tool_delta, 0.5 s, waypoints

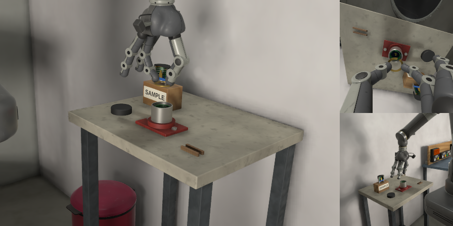R -8 248 1008, 4 100 6, -81 0 59, 24, tips 0 -24 176, 30 101 174, 0 22 178, -30 100 174. Base. Camera 1187, 1 33 95, 100 -4 0

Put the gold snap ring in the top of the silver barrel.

R507500543500500500485t500505498m500493498r500500499 B500500500
